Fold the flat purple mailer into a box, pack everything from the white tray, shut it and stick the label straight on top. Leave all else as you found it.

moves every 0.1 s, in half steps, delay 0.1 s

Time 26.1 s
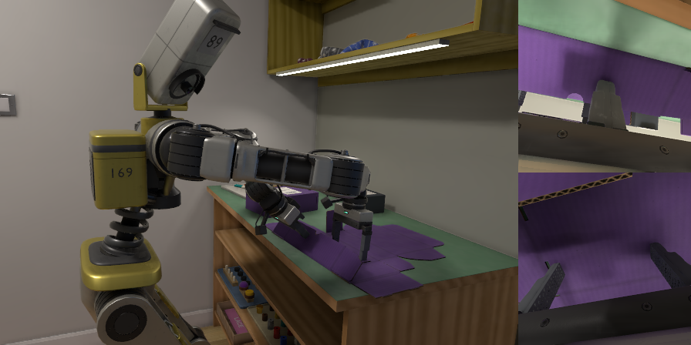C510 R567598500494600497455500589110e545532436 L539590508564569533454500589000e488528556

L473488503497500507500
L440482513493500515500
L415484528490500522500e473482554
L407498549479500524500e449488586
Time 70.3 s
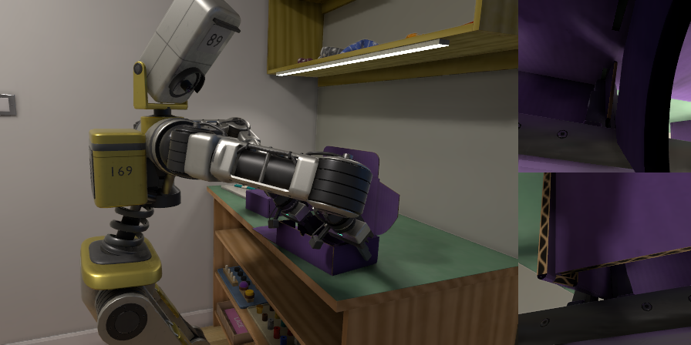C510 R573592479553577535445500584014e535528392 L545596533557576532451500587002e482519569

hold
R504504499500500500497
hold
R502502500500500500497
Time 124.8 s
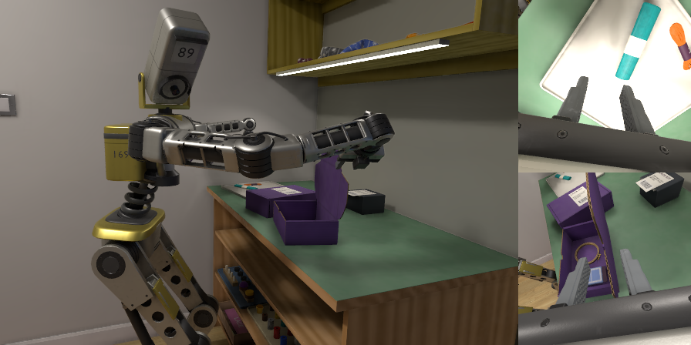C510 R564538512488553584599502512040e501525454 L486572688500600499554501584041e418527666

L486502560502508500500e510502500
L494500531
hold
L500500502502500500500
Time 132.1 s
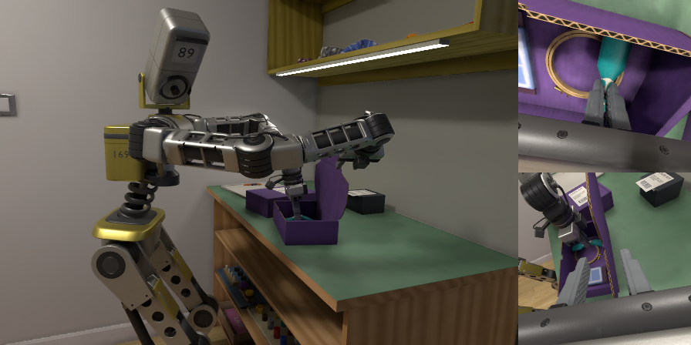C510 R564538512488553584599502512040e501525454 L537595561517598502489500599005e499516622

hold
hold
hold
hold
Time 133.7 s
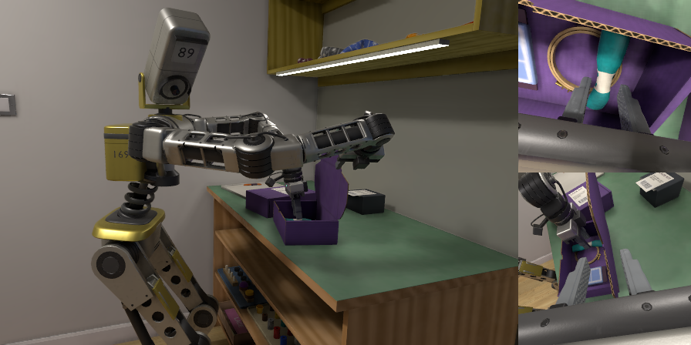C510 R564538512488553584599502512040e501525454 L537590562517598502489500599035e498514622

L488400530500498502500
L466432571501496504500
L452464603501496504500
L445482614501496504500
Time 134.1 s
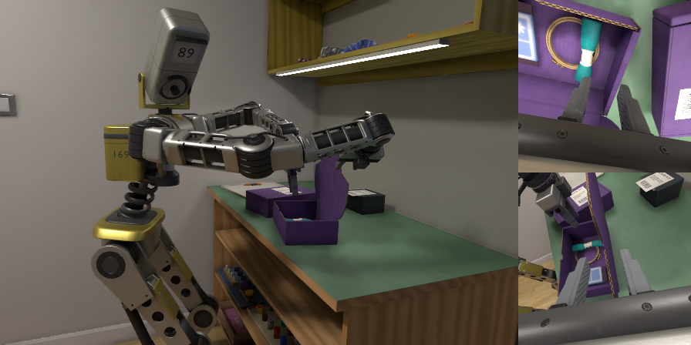C510 R564538512488553584599502512040e501525454 L532571572516599503487500599035e492504631

L445490616501494504500e415502591
L448492618501494504500
L452496621501494506500
L456500622501494506500
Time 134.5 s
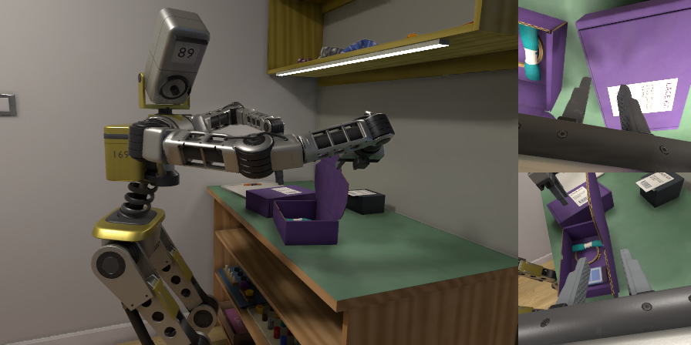C510 R564538512488553584599502512040e501525454 L520568598513599503483499599035e473505652

L462502623501496504500
L467504626501496504500
L469506628501494506500
L469508626503494507500
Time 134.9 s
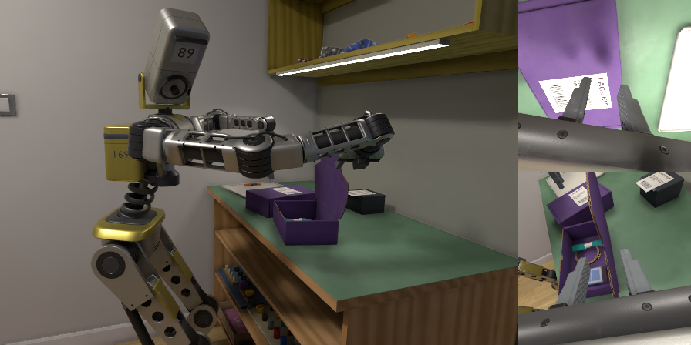C510 R564538512488553584599502512040e501525454 L512569625510599503479499598035e450514664

L469508626503494505500
L471506627501494504500
L471506627501494504500
L470506625501494504500
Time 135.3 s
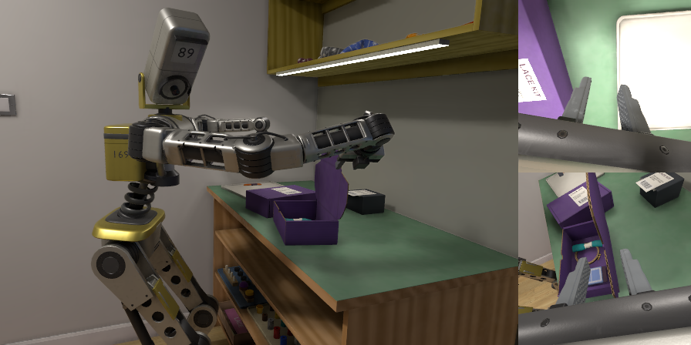C510 R564538512488553584599502512040e501525454 L505570653506600504475498597035e433521667

L472504625501496504500
L471506627503496505500e484512499
L472506625503494505500e496508497
L472504625501494504500e507500497
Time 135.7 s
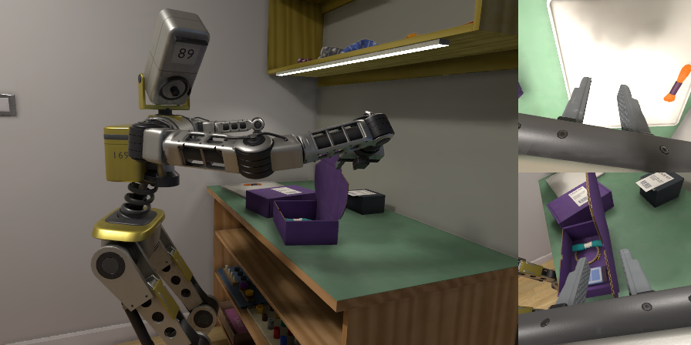C510 R564538512488553584599502512040e501525454 L499571681503600504472497596035e426524667

L472504625501494504500
L472506625503494505500
L477504608503496505500
L484502580
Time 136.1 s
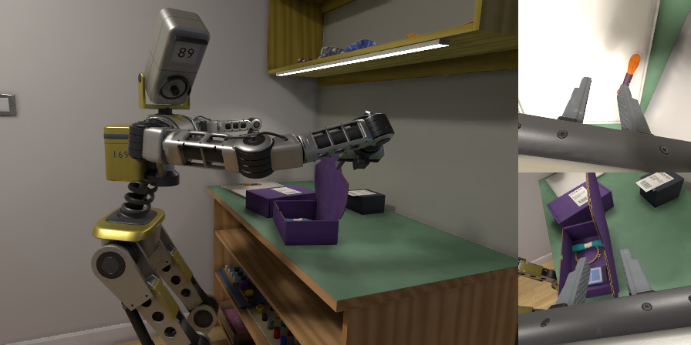C510 R564538512488553584599502512040e501525454 L492572708499600504468496595035e430522668

L490502549502498500500
L498500522
hold
hold
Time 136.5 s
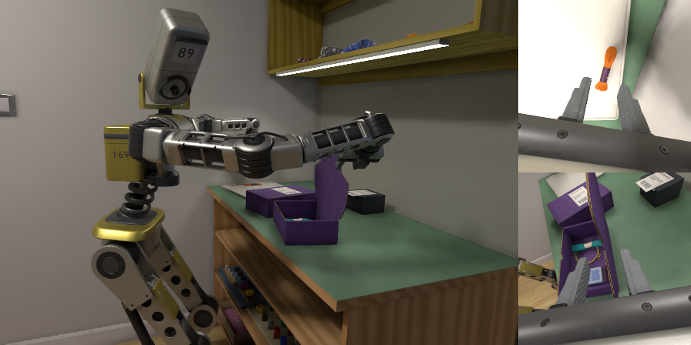C510 R564538512488553584599502512040e501525454 L490573717499600504467496594035e436520667

hold
hold
L504516503
L505536507
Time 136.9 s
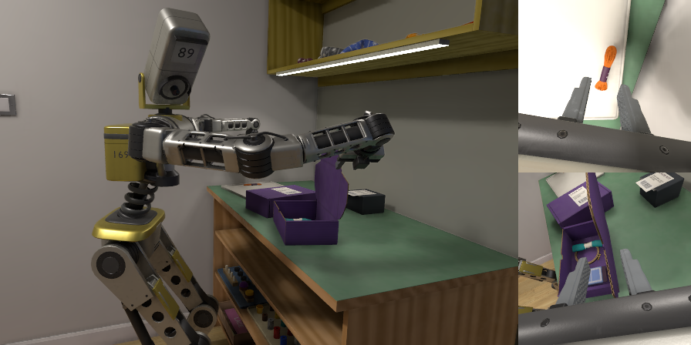C510 R564538512488553584599502512040e501525454 L490573717499600505467495594035e436520667

L508560512
L511576514500498500500
L510574512
L505564507
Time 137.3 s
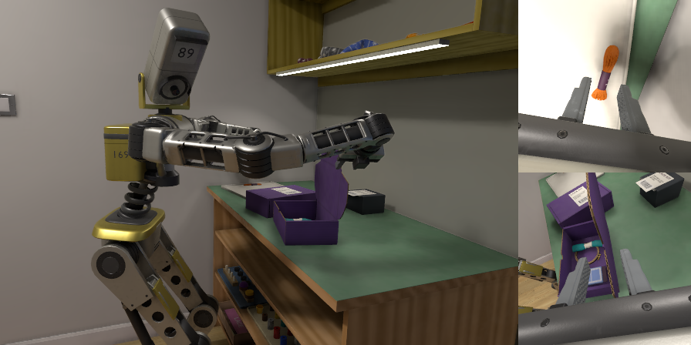C510 R564538512488553584599502512040e501525454 L492587720498600504466495594035e442521667

L501550504e523508496
L501536504e519504496
L500520502
L500506500
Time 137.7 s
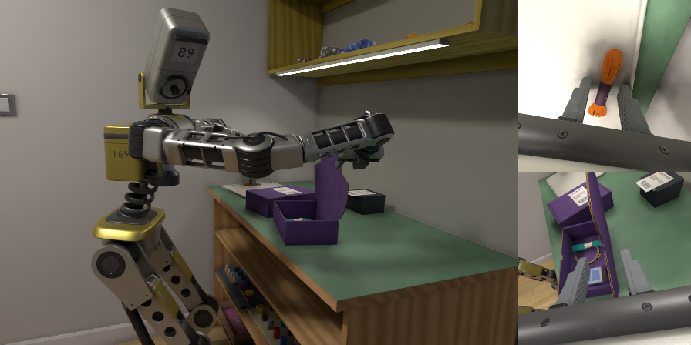C510 R564538512488553584599502512040e501525454 L492597721498600505466495594035e448523665

hold
L500500500502500500496
hold
hold
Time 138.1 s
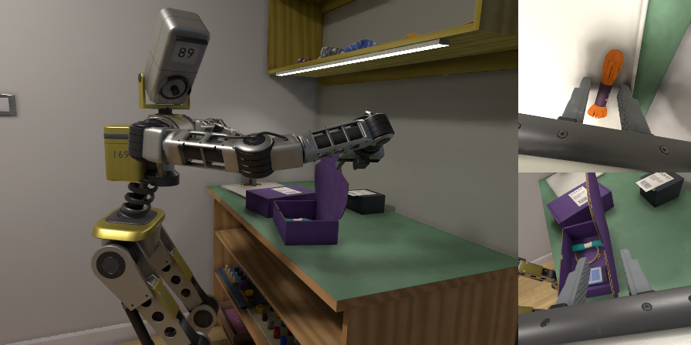C510 R564538512488553584599502512040e501525454 L492597721498600505466494594030e447523665

L500500500500500500496
hold
L500500500500500500496
hold
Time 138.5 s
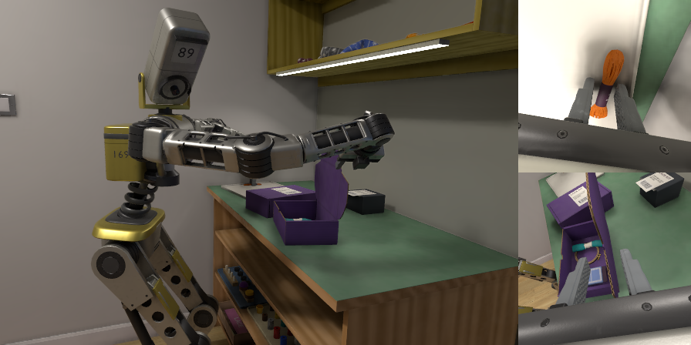C510 R564538512488553584599502512040e501525454 L492597721498600505466494594023e447523666

L500500500500500500495
hold
hold
L500500500500500500496
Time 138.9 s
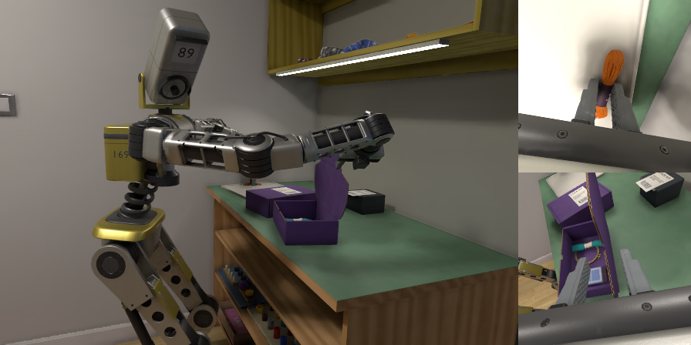C510 R564538512488553584599502512040e501525454 L492597721498600505466494594018e447523666

hold
L500500500500500500496
hold
L500500500500500500497
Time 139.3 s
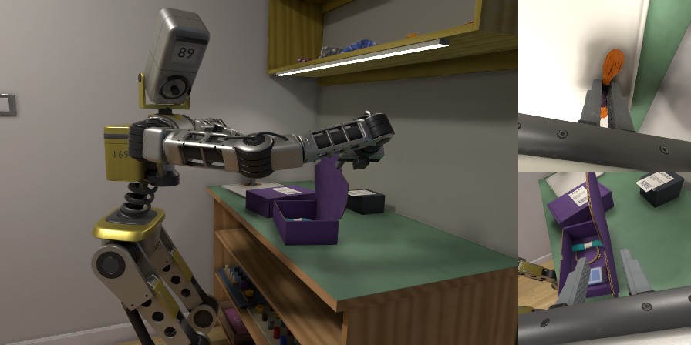C510 R564538512488553584599502512040e501525454 L492597721498600505466494594009e447523666

hold
L500500500500500500497
hold
hold
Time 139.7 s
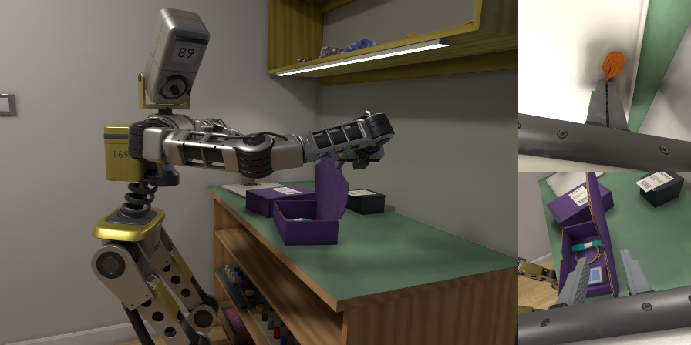C510 R564538512488553584599502512040e501525454 L492597721498600505466494594000e447523666

hold
L500474500
L500444498
L503410493
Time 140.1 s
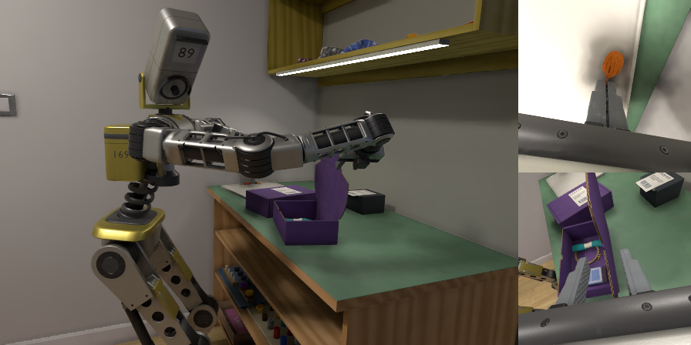C510 R564538512488553584599502512040e501525454 L492593721498600505466494594000e446522666

L505390485
L511400455498500500500
L518424420498502500500
L523456392500504498500
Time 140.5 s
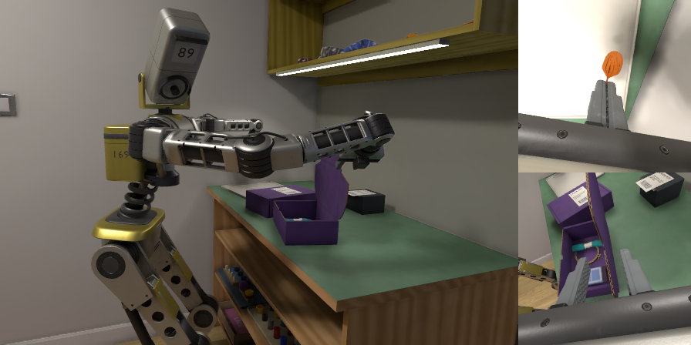C510 R564538512488553584599502512040e501525454 L494572713499600505466495594000e438519667

L526482379501506496500
L527494373498506498500
L530498369496506497500
L530498369496506497500
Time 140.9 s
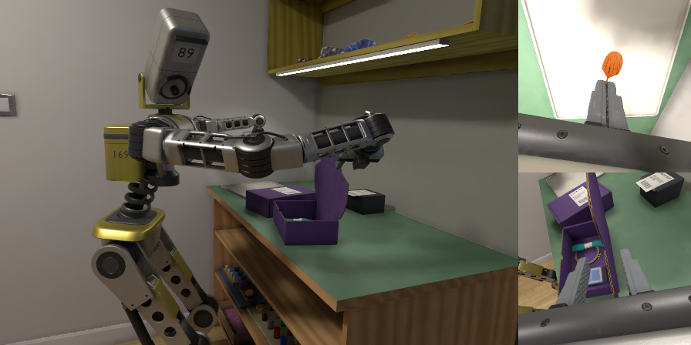C510 R564538512488553584599502513040e501525454 L500567687502600506470495595000e430522668

L530498369496506497500
L528498367499504496500
L528498367499504496500
L530498369496506497500
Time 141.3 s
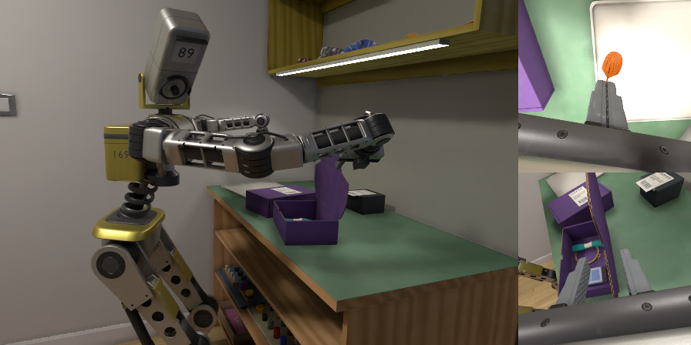C510 R564538512488553584599502513040e501525454 L507566659506600506473495596000e432521668

Re500500498 L530498369496506497500e558466493
L528496369496506497500e568460487
L527496371498506498500e575454480
L527500371498506498500e585456470
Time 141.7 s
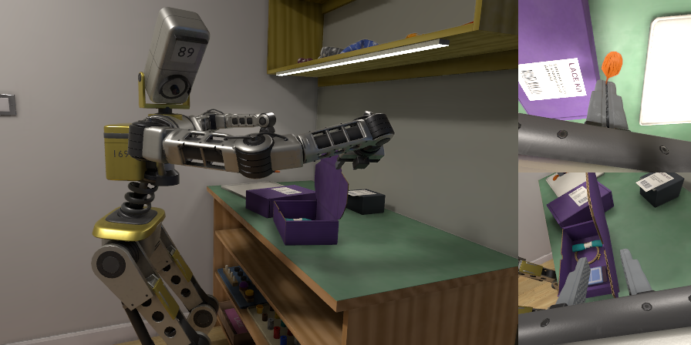C510 R564538512488553584599502512040e501525454 L513565631508600505477497597000e445514666

L530498369497506495500
L531500370496506497500
L535502372498506498500
L539506373499504496500
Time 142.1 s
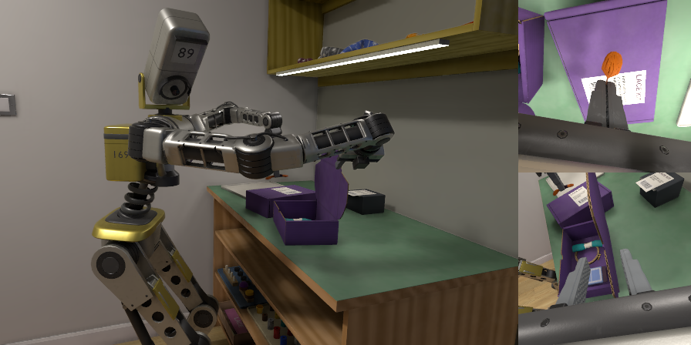C510 R564538512488553584599502512040e501525454 L520564602511599505481498598000e465505657

L541510373497504495500e592476414
L542510376496506497500e583480408
L544512376498506498500
L544512376499506496500
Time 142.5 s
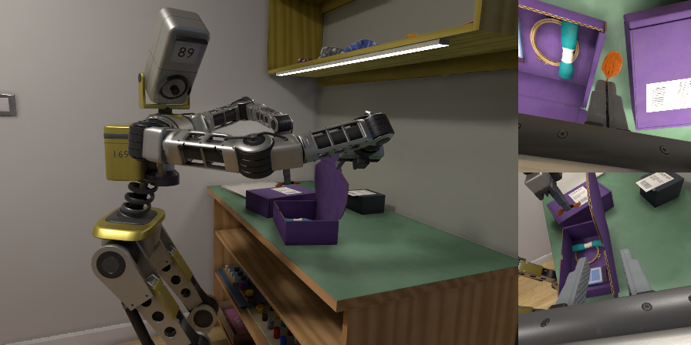C510 R564538512488553584599502512040e501525454 L529566575514599504485499599000e485500638

L543518382497506495500
L534552411e543524417
L521588443498502498500
L509606473
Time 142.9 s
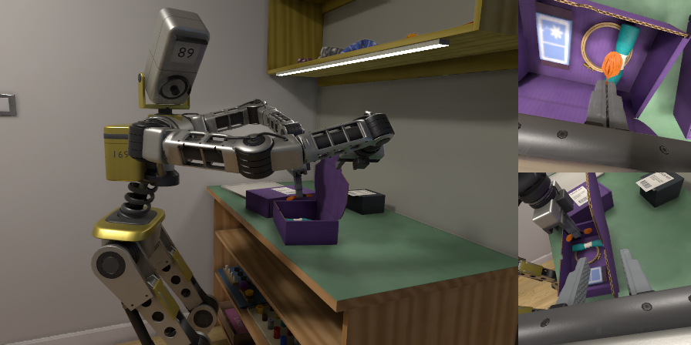C510 R564538512488553584599502512040e501525454 L537574553516599503488499599000e498502617

L502604492
L500580500
L500550500
L500522500
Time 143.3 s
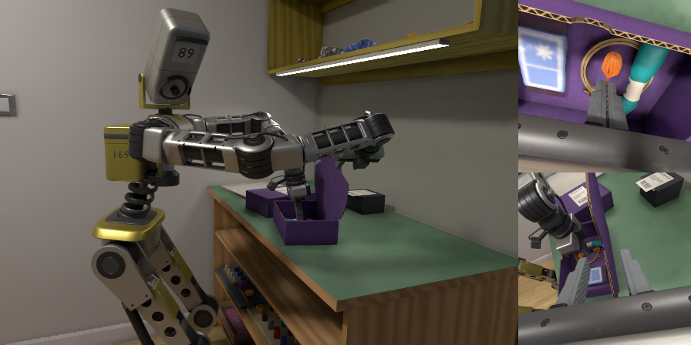C510 R564538512488553584599502512040e501525454 L538594551517599502488500599000e502514612

hold
hold
hold
L500502500500500500530
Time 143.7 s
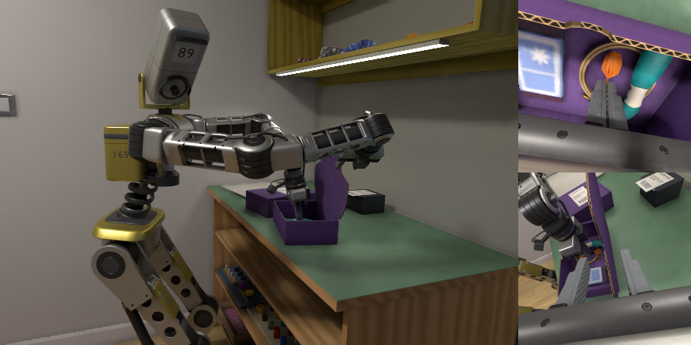C510 R564538512488553584599502512040e501525454 L538595551517598502488500599000e502515612

hold
L500500500
hold
L500486500
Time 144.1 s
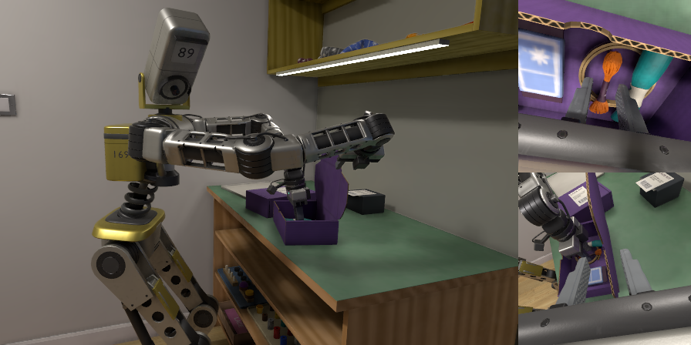C510 R564538512488553584599502512040e501525454 L538595551517598502488500599030e502515612

L500466502e497476504
L499436504e492458511
L499406504e487448516
L495402526500500498500e479450535
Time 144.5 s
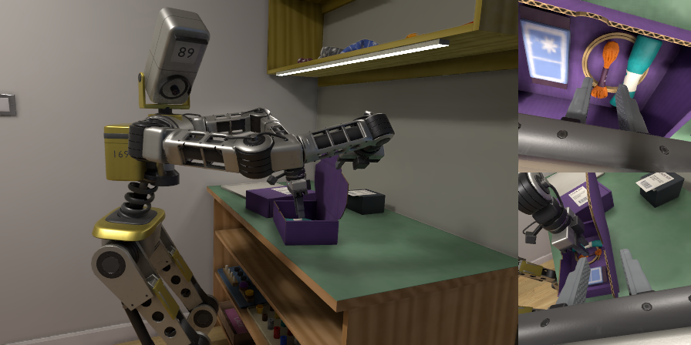C510 R564538512488553584599502512040e501525454 L538585551517598502488500599030e501510613

L488422563501500496500e467460567
L482450594501500494500e454472589
L477468610502500492500e442484599
L476478615502500490500e429492602
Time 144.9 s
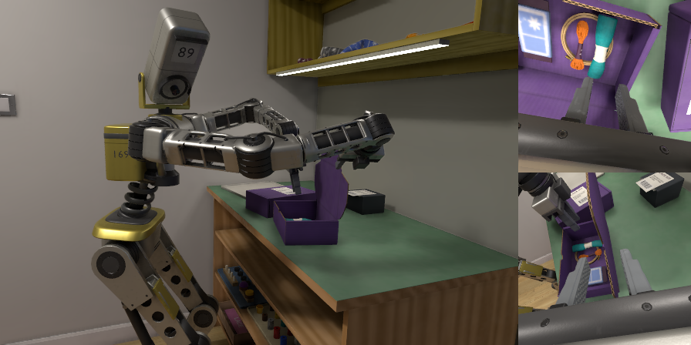C510 R564538512488553584599502513040e501525454 L535569567521598503488500599030e494501626

L475482617502500490500e419502600
L477480616502500490500e413510593
L479480616502502490500e406518584
L497480609501508486500e407526571
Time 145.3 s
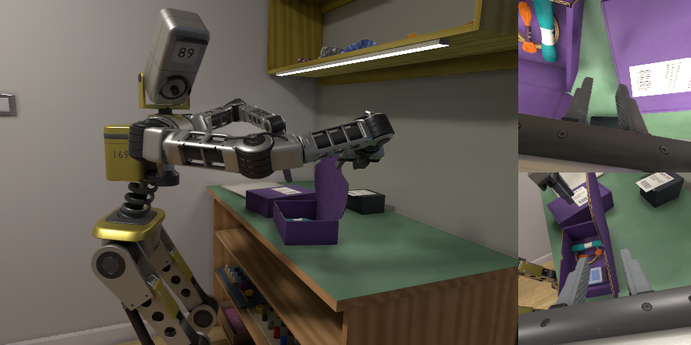C510 R564538512488553584599502512040e501525454 L529565593529596503489500599030e476501648

L526478599500518478500
L562478567500530469510
L597478525497542463500
L611484483496546467500
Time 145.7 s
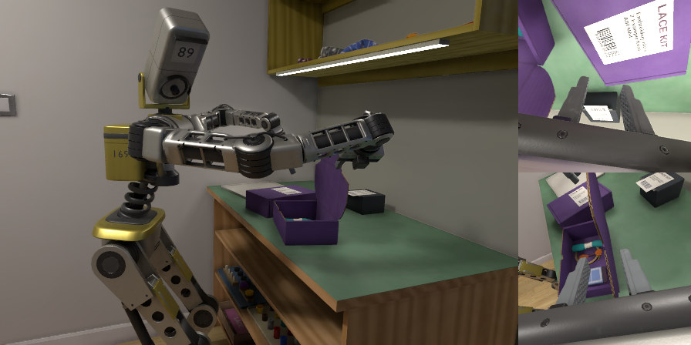C510 R564538512488553584599502512040e501525454 L538560611547588495507502600040e459508661

L605488451498544477500e557490470
L583494439498534487500e565484462
L556496444499524496500
L530498459498514500500
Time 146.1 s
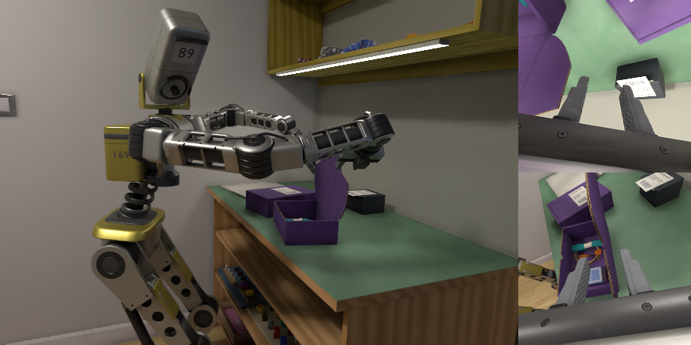C510 R564538512488553584599502512040e501525454 L559558601556580478536501593040e468507656

L512500480
hold
hold
hold
hold
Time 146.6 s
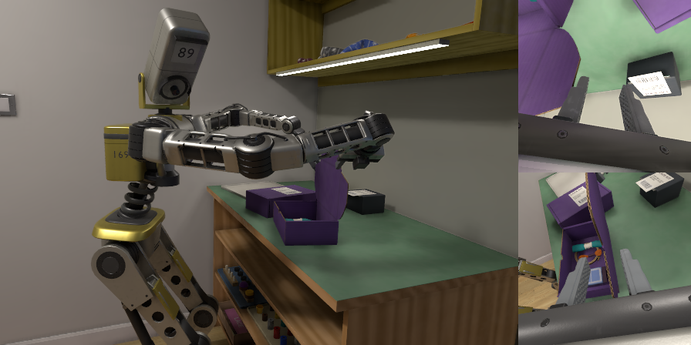C510 R564538512488553584599502512040e501525454 L561558597555580475539502592040e473507653

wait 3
R496510520500500500484
R492524539 L500500498
R492534553498502500500
R491538559
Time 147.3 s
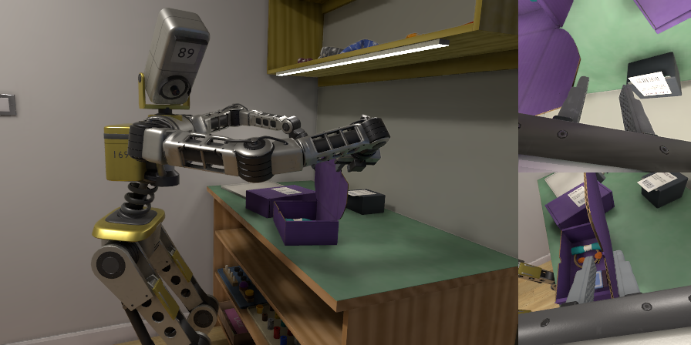C510 R563542518489553584599502512024e501527455 L561558597555580475539502592040e473507653

R491534555
R494528544500500500476
R497516524
hold
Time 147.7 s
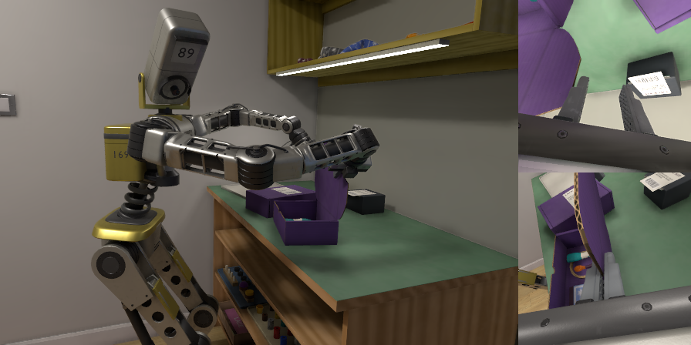C510 R562548528489553584599502511002e501532457 L561558598555580476539501592040e473507653

hold
L499500496500500500504
L483500495500498500500
L463500491500494498506
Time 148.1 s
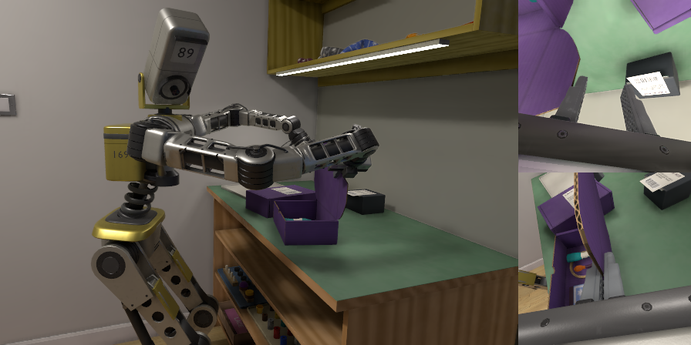C510 R562548528489553584599502512002e501532457 L561558598555580476539501592044e472507653

L454498487499494496500
L453498481497498495507
L461498472496510491500
L470498464494526487506
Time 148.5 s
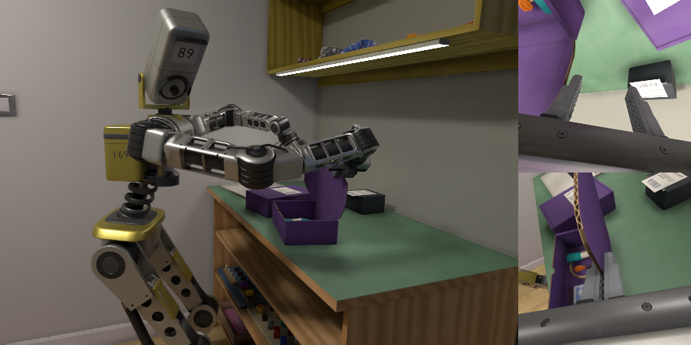C510 R561548529488553584599501513002e502532457 L551557595558578476537501593056e467508656

L487498463492544488500
L501496464490556490500
L509492463490560490500
L512490458490562490500e529538489
